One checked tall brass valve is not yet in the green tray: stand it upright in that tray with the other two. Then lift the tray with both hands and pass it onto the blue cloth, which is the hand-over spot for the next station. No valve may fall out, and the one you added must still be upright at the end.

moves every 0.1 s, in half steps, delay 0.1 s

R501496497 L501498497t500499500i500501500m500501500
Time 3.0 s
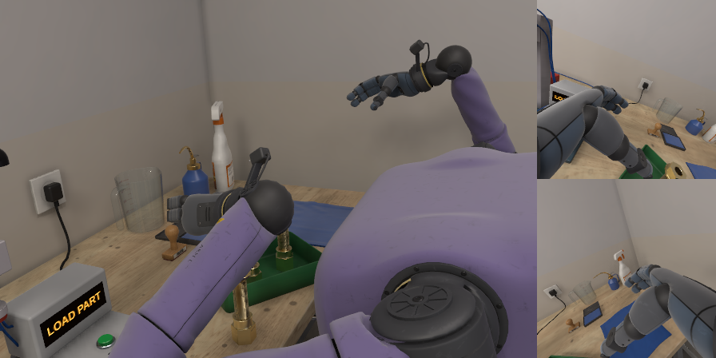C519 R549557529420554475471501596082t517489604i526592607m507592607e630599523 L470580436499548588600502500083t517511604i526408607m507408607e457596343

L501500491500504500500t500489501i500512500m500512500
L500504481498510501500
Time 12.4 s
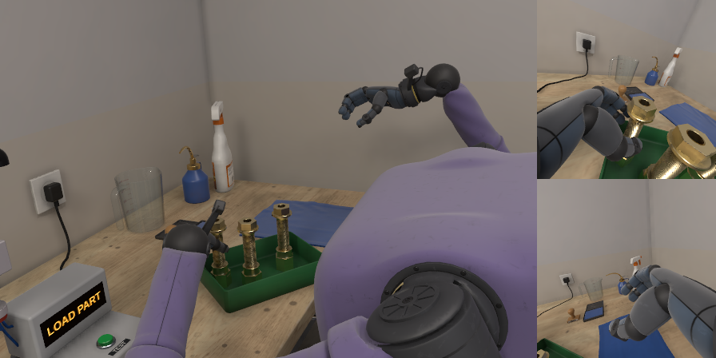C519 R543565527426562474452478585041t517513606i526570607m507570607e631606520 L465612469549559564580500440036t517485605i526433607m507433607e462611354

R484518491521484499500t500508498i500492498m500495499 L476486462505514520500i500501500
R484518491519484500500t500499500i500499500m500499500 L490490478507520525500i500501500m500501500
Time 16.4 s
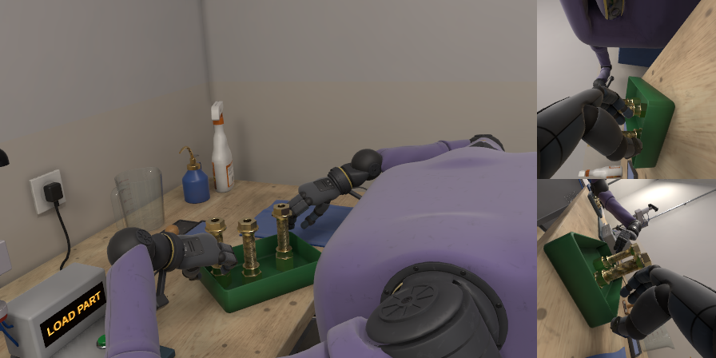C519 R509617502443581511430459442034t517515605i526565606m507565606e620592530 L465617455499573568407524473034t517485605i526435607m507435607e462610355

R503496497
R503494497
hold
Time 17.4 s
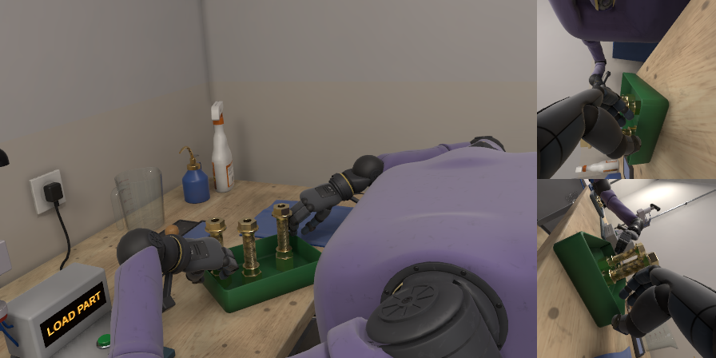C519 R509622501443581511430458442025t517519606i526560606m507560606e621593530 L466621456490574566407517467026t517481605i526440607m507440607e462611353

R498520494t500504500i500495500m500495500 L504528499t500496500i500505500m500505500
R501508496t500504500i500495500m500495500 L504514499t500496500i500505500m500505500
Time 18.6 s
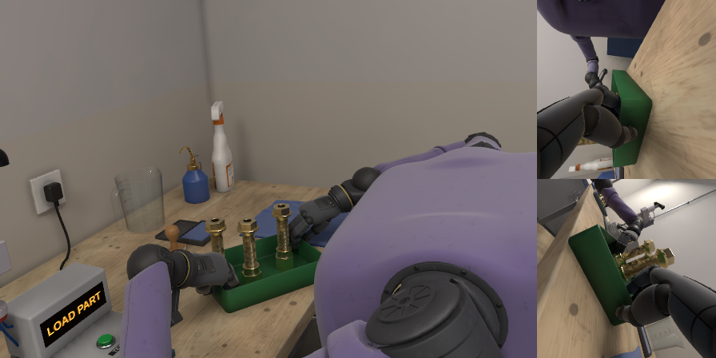C519 R508627500443582511430459442003t517532606i526551607m507551607e619591531 L466627456488575565407515466004t517467606i526447607m507447607e463614353

Rt504527485i500480489m500489495 Lt501485493i500513494m500508497
Rt504527486m500489495 Lt503476487i500519490m500511495
Rt504526486 Lt503475486i500520489m500511495
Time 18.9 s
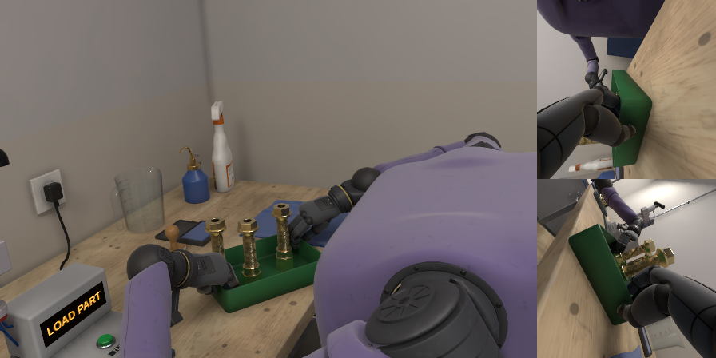C519 R508627500443582511430459442000t517535605i526549606m507549606e619591531 L466628456488575565407515466000t517463604i526449606m507449606e463614353

Li500520489m500512495
hold
hold
R503494497
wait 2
R503486497 L501488496
R503476497 L501480496
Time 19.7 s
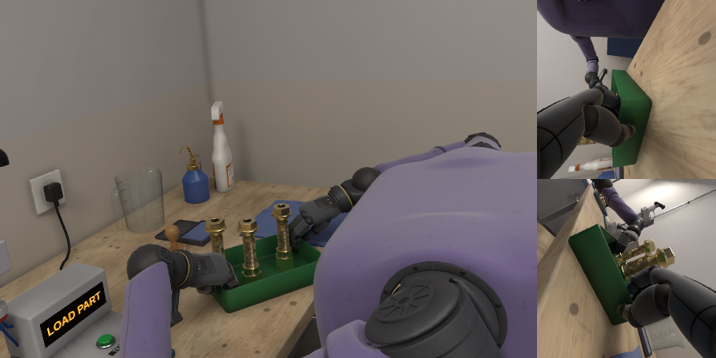C519 R508627500443582511430459442000t517535605i526549606m507549606e619591531 L466628456488575565407515466000t517463604i526450606m507449606e463614353

R503464497 L501466497
R503456497 L503452497
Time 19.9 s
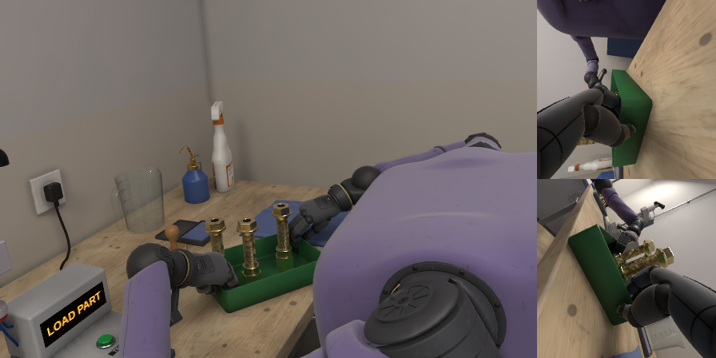C519 R508626500444582511429459442000t517535605i526549606m507549606e619591531 L466627456488575565407515466000t518463604i526449606m507449606e463614353

R505448496 L502448495
R505452496t503525487i500480488 L502450493
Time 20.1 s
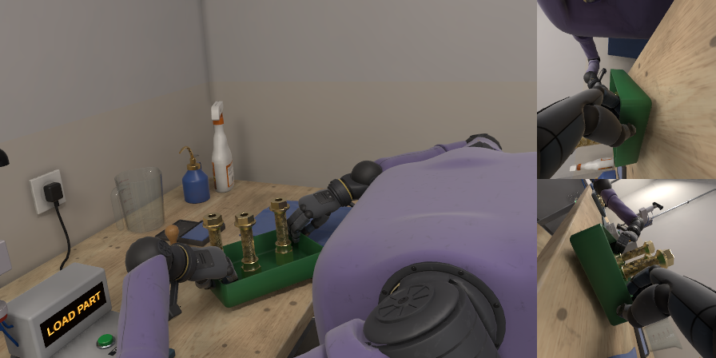C519 R508622500444582511429459442000t517535605i526549607m507549607e620591531 L466623456488575565407515465000t518463605i526450606m507450606e462612354

R503462497 L502456495
R504474499 L502470495
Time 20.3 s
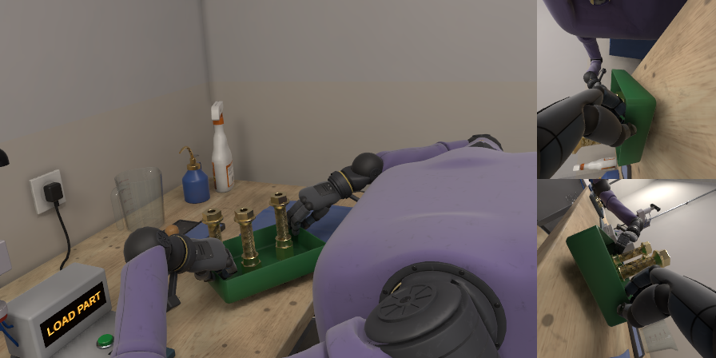C519 R509618500444582511430459442000t518536604i526550607m507550607e620592530 L466619456488575565407515466000t519463604i526450607m507450607e462610354

R503484497 L502484495500500500500
R503488497
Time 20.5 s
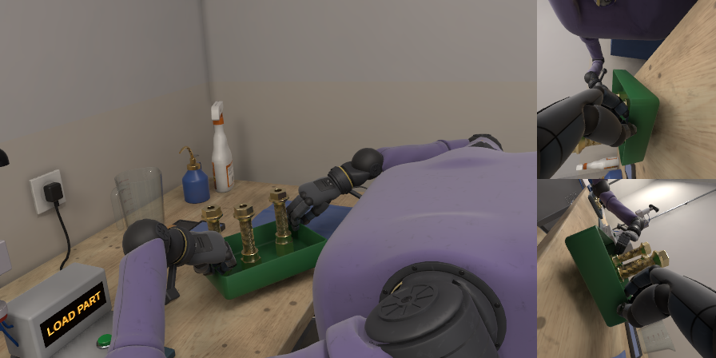C519 R509616500444582511429459442000t518536604i526550607m507550607e620592530 L466617456488575565407515465000t519463604i526450607m507450607e461609354

hold
Rt502523488m500488494
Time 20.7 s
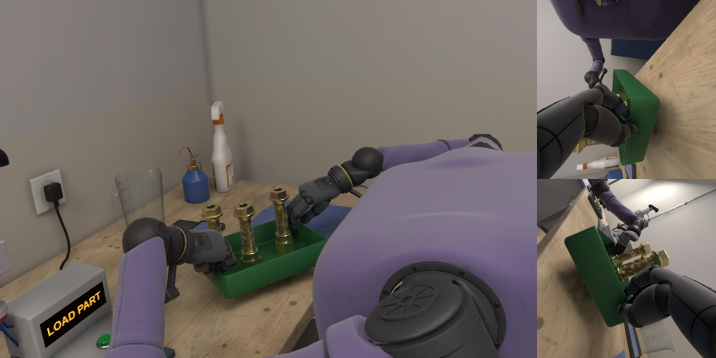C519 R509616500444582511430459442000t518536604i526550607m507550607e620592531 L466616456487575565407515465000t519463605i526450607m507450606e461609354

hold
hold
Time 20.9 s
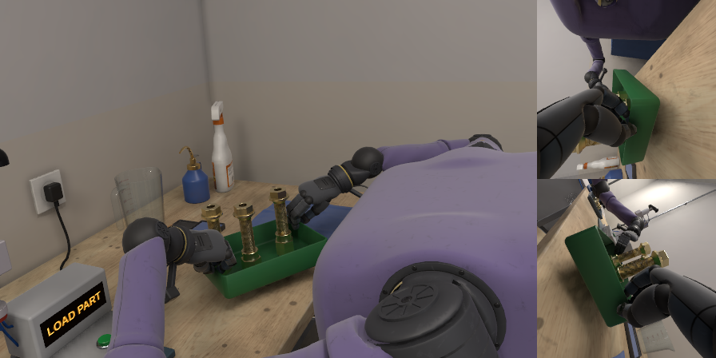C519 R509616500444582511430459442000t518536604i526550607m507550607e620592530 L466616456487575565407515465000t519463605i526450607m507450606e461609354

Re498506501
Re495522498
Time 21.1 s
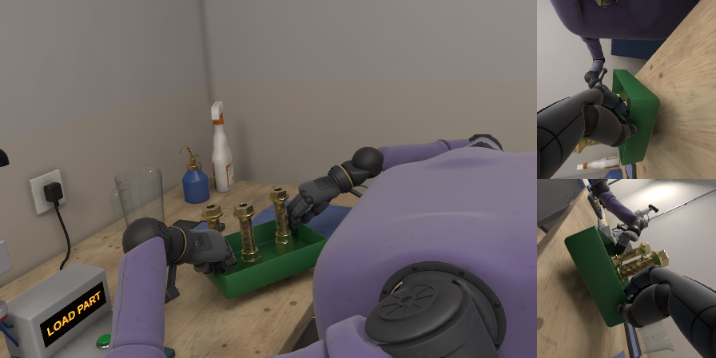C519 R509616500444582511430459442000t518536604i526550607m507550607e620592530 L466616456487575565407515465000t519463605i526450607m507450606e461609354

Re497528497 Lt500476487
Re494530496
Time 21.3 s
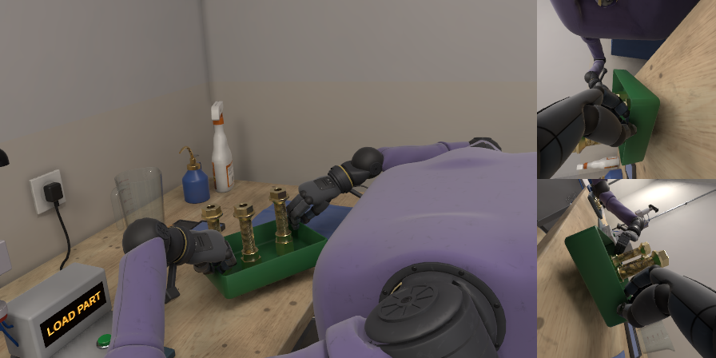C519 R509616500444582511430459442000t518536604i526550607m507550607e620594530 L466616456488575565407515465000t519463605i526450607m507450606e461609354

Re494534494
Re493538492
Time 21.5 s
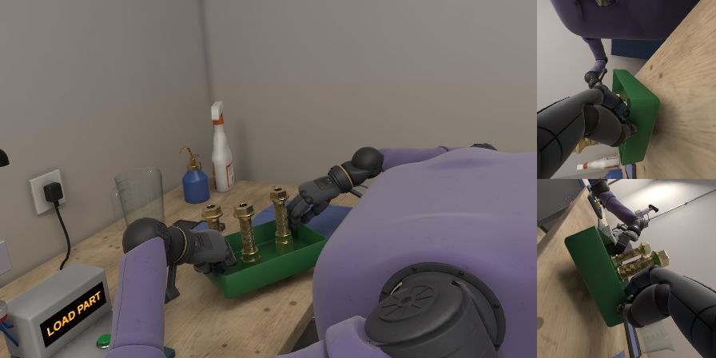C519 R509616500444582511430459442000t518536604i526550607m507550607e619598529 L466616456487575565407515465000t519463605i526450607m507450606e461609354

R504492499e492540490 L503492497
R505492509 L508492504500498500500
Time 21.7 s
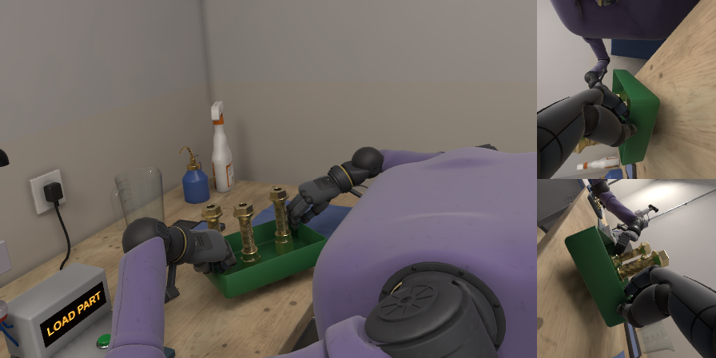C519 R509616500443582511430459442000t518536604i526550607m507550607e619603528 L466616456487575565407515465000t519463605i526450607m507450606e461609354

R509492520501496502500 L513492513
R512492534498494501500t501523488i500479487m500487493 L519490523501496502500t499476487
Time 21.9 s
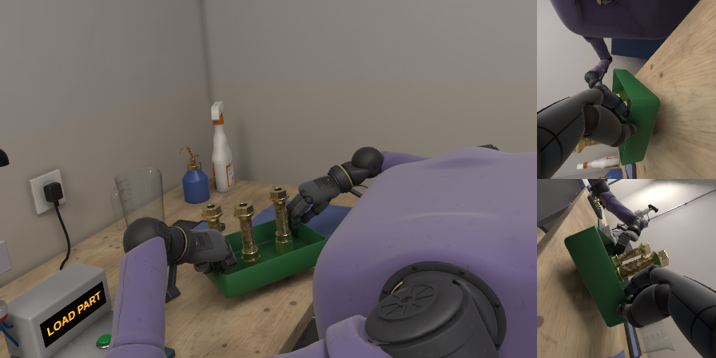C519 R509616501443582511430459442000t518536604i526550607m507550607e618606527 L467616457487575565408515464000t519463605i526450607m507450606e461609355

R513492549498492501500 L524490534501492502500e500490530
R516492564501490502500 L533492546500490500500e502490537
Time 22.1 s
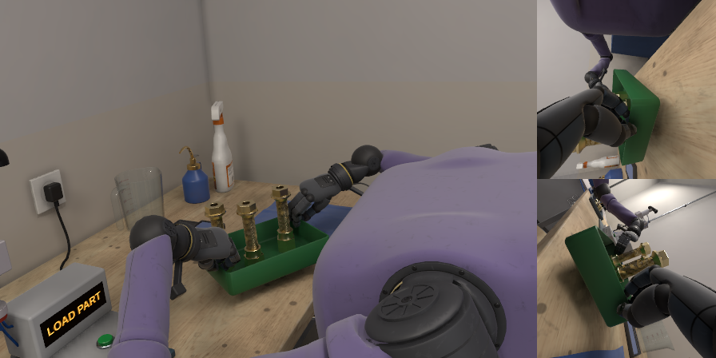C519 R510616505443582509431459440000t518536604i526550607m507550607e620606526 L468616460486575565408515463000t519463605i526450607m507450606e462609357

R519490574501488502500 L538492555500488500500e506490549
R520490578500486500500 L539490558500488500500e510490554
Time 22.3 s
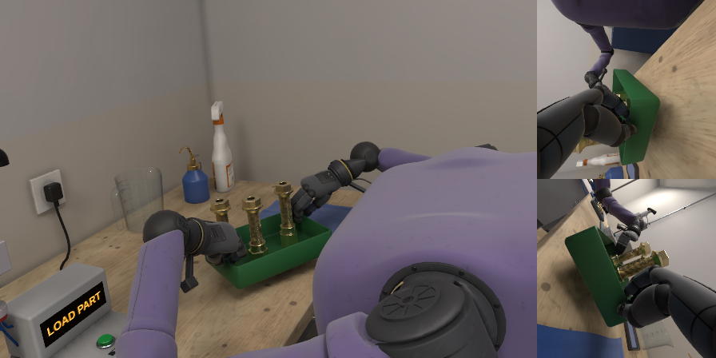C519 R511616512443582507434459438000t518536604i526550607m507550607e620608525 L472616465483575564410515459000t519463604i526450607m507450606e462608361

R519490578501486502500 L541490558500488500500e513488555
R519490578501488502500t500522489 L541492558500486500500e515488556
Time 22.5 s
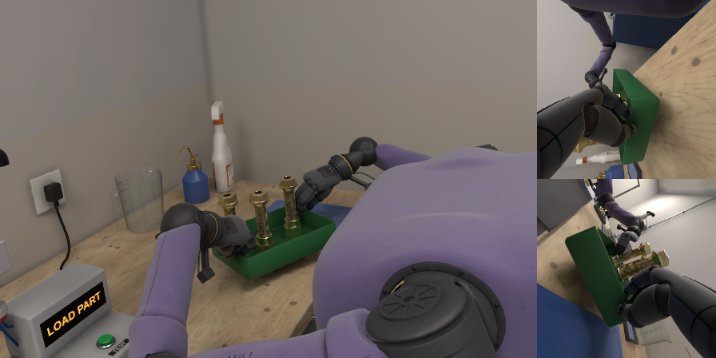C519 R513616521443582504437459434000t518536604i526550607m507550607e620610525 L476616473480575563412515455000t519463604i526450607m507450607e463607367

R519490578500488500500 L542490560501486502500e518486559
R519490578500486500500 L542490560501486502500t498477487i500520488e523486562
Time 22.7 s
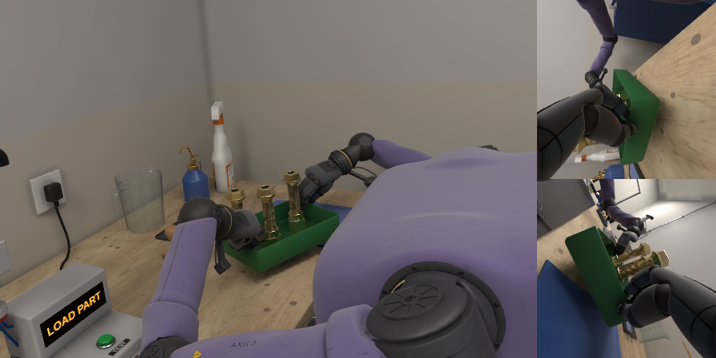C519 R514616530442582501440459431000t518536604i526550607m507550607e618610526 L480616480477575562415515450000t519463604i526450607m507450607e465606373

R517490579501486502500 L542490562500486500500e528484562
R519490578501486502500 L542490562500488500500e525468559
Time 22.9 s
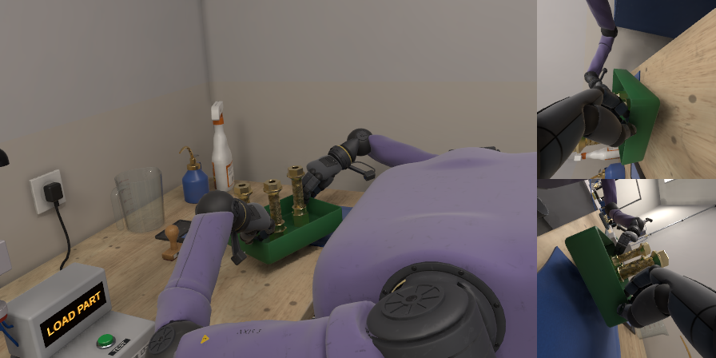C519 R516616539443582498444459428000t517536604i526550607m507550607e615607528 L484616487473575560418514445000t519463604i526450607m507450606e467605379

R518490576500488500500 L542490562501488502500e522452558
R518488572500488500500 L541490558501488502500e524448557
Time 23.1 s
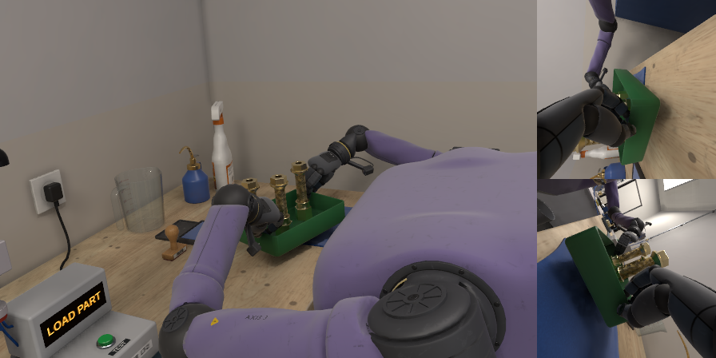C519 R518616548442582494448458425000t517536604i526550607m507550607e611604531 L489616494471575559420515441000t518463604i526450606m507450606e470602386

R517490566501488502500 L540490554502488499500e530450555
R515490561501490502500 L537492551502490499500e535456551
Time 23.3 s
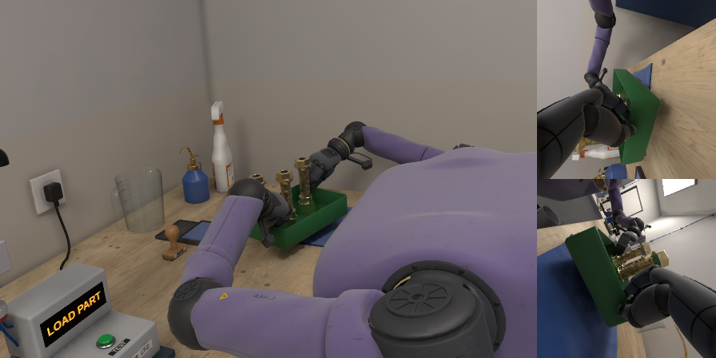C519 R519616557443582492452458423000t517536604i526550607m507550607e606602533 L493616502467575557423514437000t518463604i526450607m507450606e473596392

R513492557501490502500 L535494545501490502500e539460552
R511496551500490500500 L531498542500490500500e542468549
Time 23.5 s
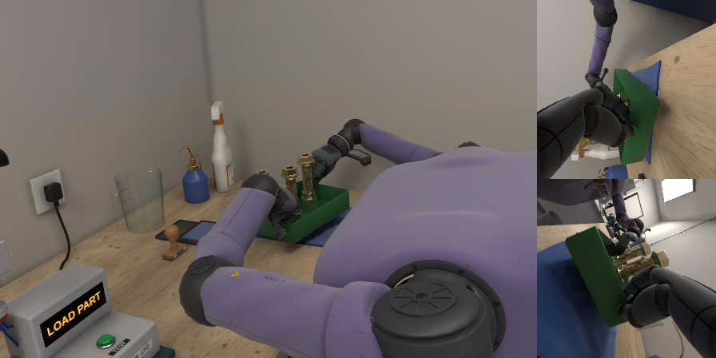C519 R521616565443581489455458421000t517536604i526550607m507550607e599602534 L497617508465575556426515434000t518463604i526450606m507450606e477591398

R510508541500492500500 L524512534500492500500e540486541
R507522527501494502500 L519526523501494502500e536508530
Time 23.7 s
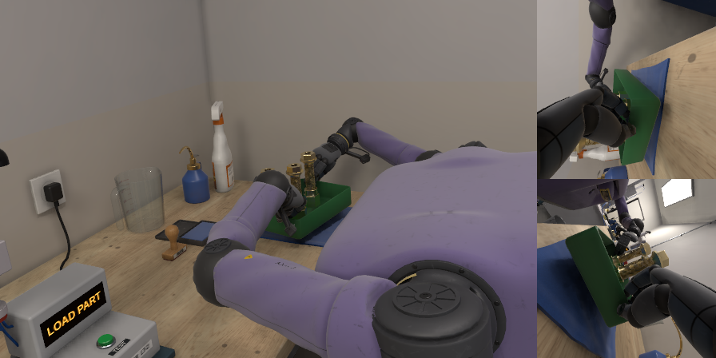C519 R522617571444582487458458419000t517536604i526550607m507550607e590600536 L500617513463575555429515431000t518463604i526450606m507450606e481588403

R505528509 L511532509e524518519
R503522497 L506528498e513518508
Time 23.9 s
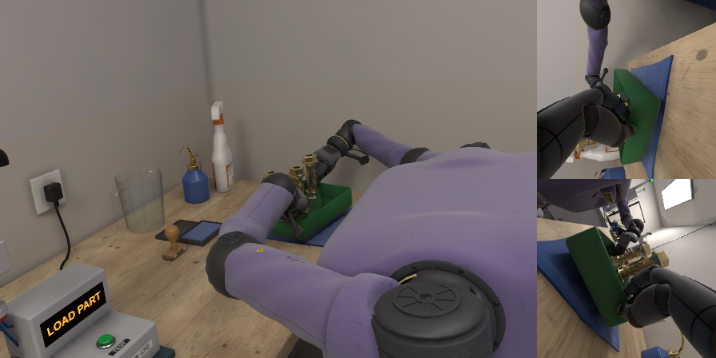C519 R523621575444581486460458418000t517536604i526550607m507550607e583598536 L502621517461575554431515429000t518463604i526450606m507450606e485589406

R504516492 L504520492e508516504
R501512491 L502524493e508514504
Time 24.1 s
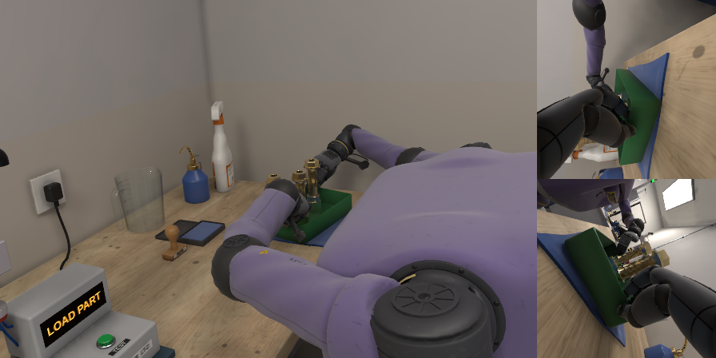C519 R523624576443581486461458418000t517535604i526549607m507549607e582598536 L503623518461574555431515429000t517463604i526450606m507450606e486590406

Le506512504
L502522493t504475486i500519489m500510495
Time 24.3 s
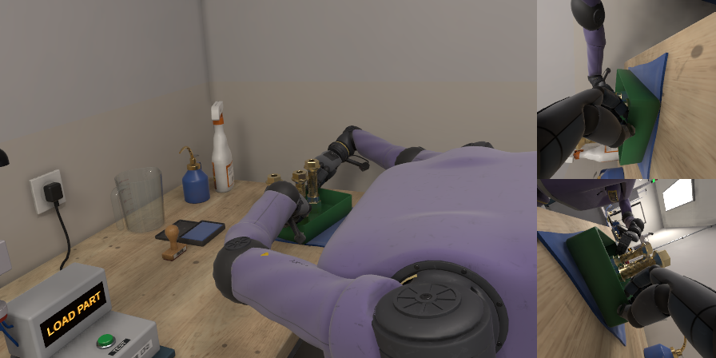C519 R523624576442581486461458418000t517536604i526549607m507549607e581598536 L503623518461573555431516430000t516463604i526450606m507450606e486591406

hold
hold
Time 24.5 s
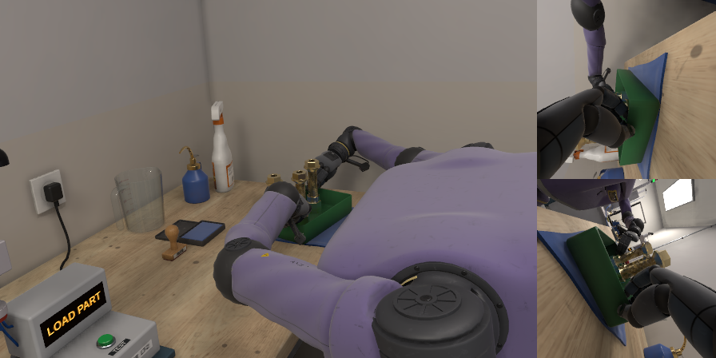C519 R523625576442581486461458418000t517536604i526549607m507549607e581598536 L503624518461573556431516430000t516463604i526450606m507450606e486591406

Rt500511496i500489494m500493497 L500518494t502487495i500510496m500505498
R502502493t501500500i500499500m500499500 L502510493t499500500i500501500m500501500
R502496493t500498500i500502500m500502500 L502502493t499502500i500498500m500498500
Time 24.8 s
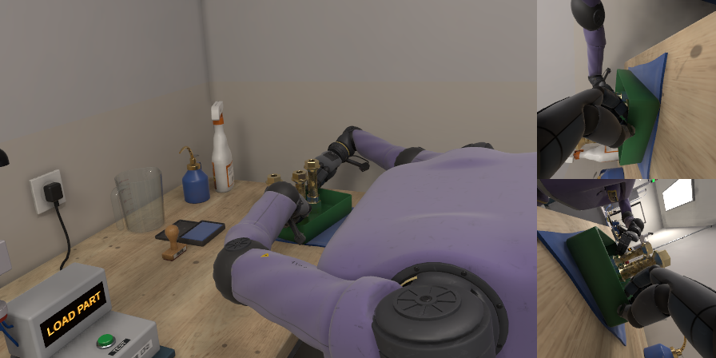C519 R523625576442581486461458418000t516536604i526549607m507549607e581598536 L503624518461573555431516430000t516463604i526450606m507450606e486591406

R502490493t500496500i500504500m500504500 L502494495t500504500i500496500m500496500
R503476497t500489500i500510499m500509499 L500478494t501512500i500490499m500491499
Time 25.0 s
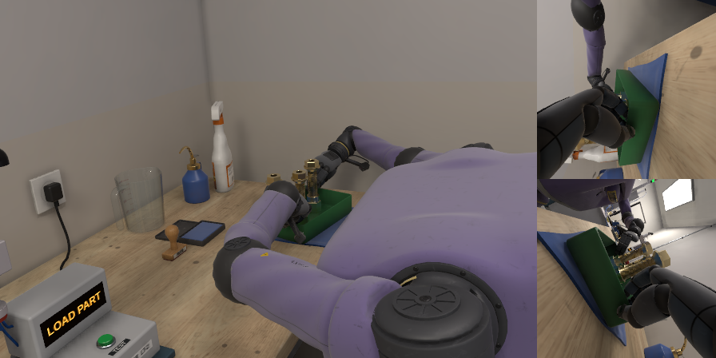C519 R523624576443581486461458418001t517534605i526551607m507551607e581598536 L503624517461574555431515430001t515465605i526448607m507448607e486591406

R504462501t500485500i500510499m500510499 L501462489t502516500i500490499m500490499
R513450502t500489501m500507500 L496448476t501512501i500494500m500494500
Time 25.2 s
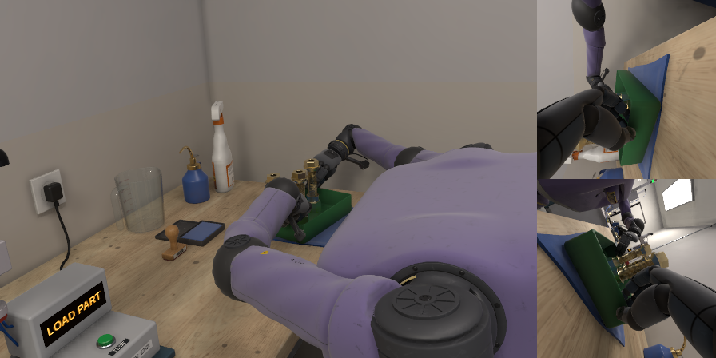C519 R523622576443581486461458418009t517530605i526555607m507555607e581597536 L503622517461575554431515430008t516468605i526445607m507445607e486589406

R523440505i500502500m500502500 L491440461e468462475
R545438508 L484438442e451444458
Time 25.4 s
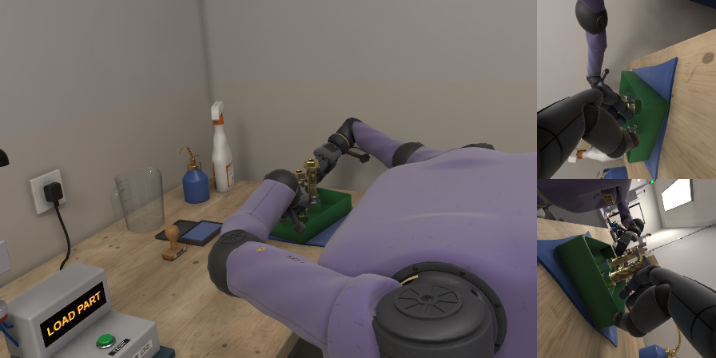C519 R524617577443581486461458418024t517521605i526561606m507561606e580594537 L502616515461575554431515430024t517478605i526439606m507439606e483587405

R561442506 L485444431e448450448
R554458504e521466505 L488460441e462472456
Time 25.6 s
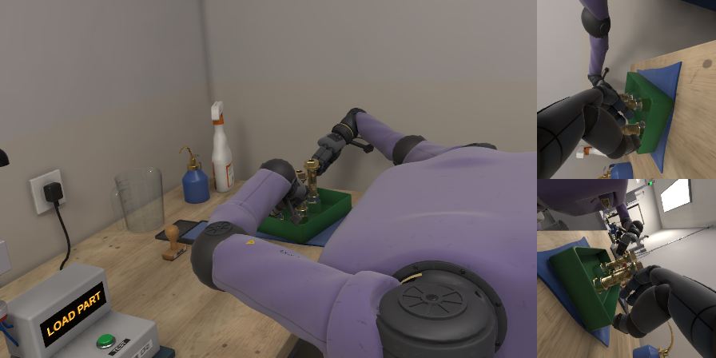C519 R528611579443581486461458418026t517519606i526561607m507561607e581590538 L500610510461574554431514429026t517480605i526439607m507439607e478580400

R537468502e516462503 L492472458e477484470
R530474500e511468502 L493478467
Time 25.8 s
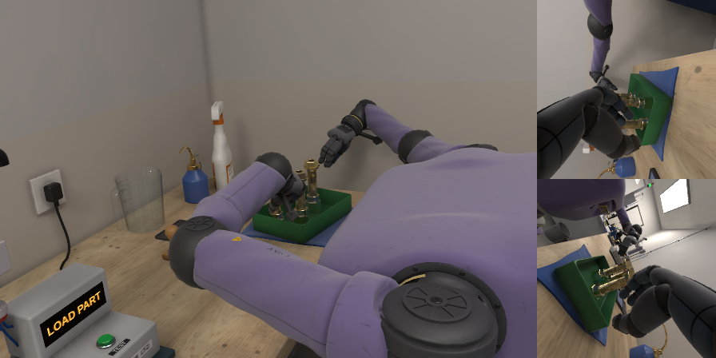C519 R535606580443581486461458418026t517519606i526561607m507561607e585587538 L499605503461574554431514429026t517481606i526439607m507439607e473577395

R527476499e509472501 L493478468
R525476498e504472501 L494478470e486478479
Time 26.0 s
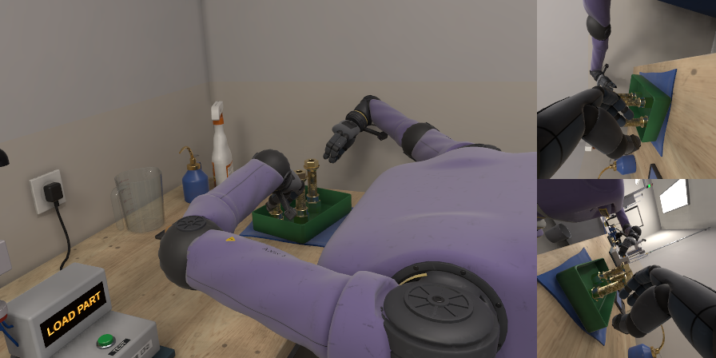C519 R538603581443581486461458418026t517519606i526561607m507561607e587583538 L498603500461575554431514429026t517481606i526439607m507439607e471575392

R523480498e500476500 L495480474e491470480
R516488497e500486500 L496488482e496478489
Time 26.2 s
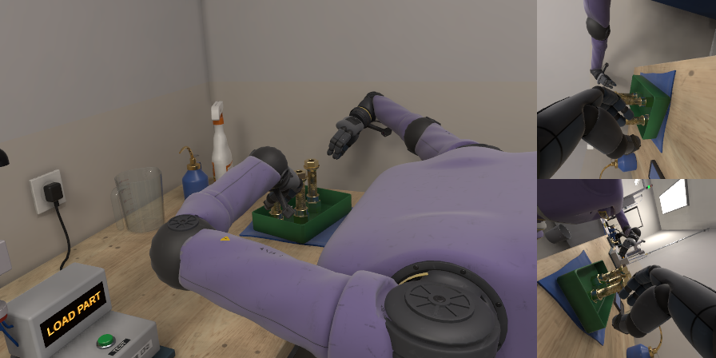C519 R540601581443581486461458418026t517519606i526561607m507561607e588580538 L497601497461575554431514429026t517481606i526439607m507439607e469573389

hold
hold
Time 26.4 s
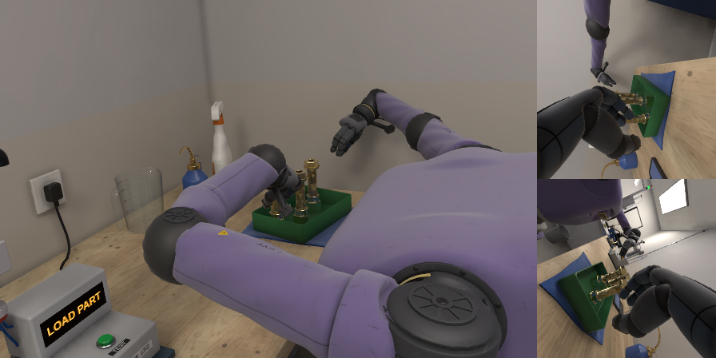C519 R542600581443581486461458418026t517519606i526561607m507561607e589578538 L496599495461575554431514429026t517481606i526439607m507439607e468570388

R502498493
L503496497
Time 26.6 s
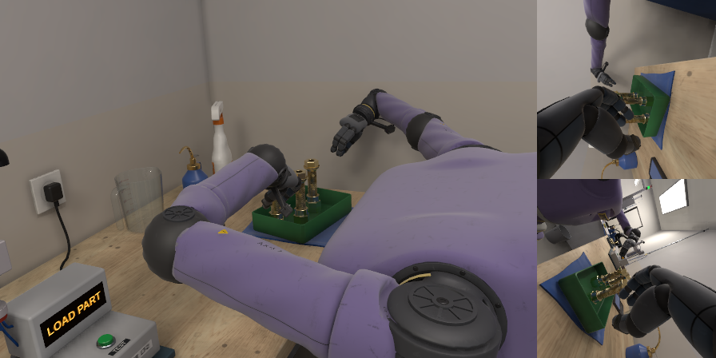C519 R542600581443581486461458418026t517519606i526561607m507561607e589578538 L496599495461575554431514429026t517481606i526439607m507439607e468570387

hold
hold
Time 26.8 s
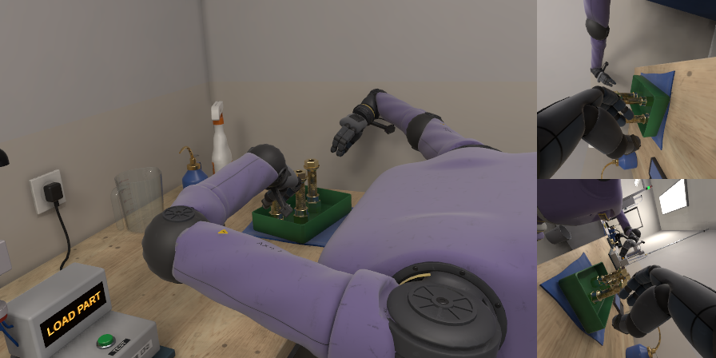C519 R542600581443581486461458418026t517519606i526561607m507561607e589578538 L496599495461575554431514429026t517481606i526439607m507439607e468570387

R500498494
R499498492
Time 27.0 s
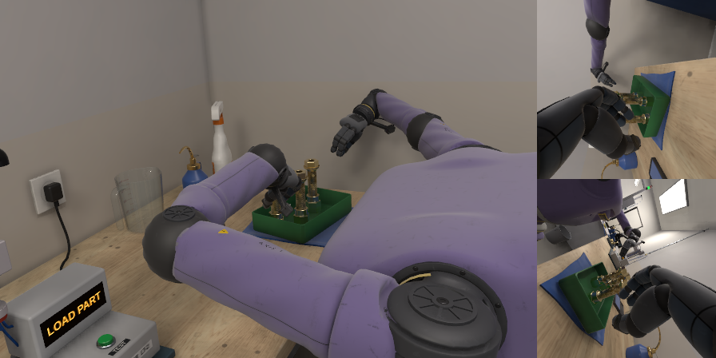C519 R542600581443581486461458418026t517519606i526561607m507561607e589579538 L496599495461575554431514429026t517481606i526439607m507439607e468570388

hold
L503496497
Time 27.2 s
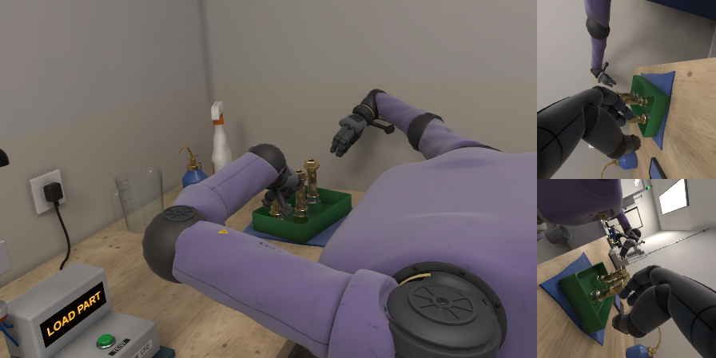C519 R542600581444581486461458418026t517519606i526561607m507561607e589579538 L496599495461575554431514429026t517481606i526439607m507439607e468570388

hold
hold
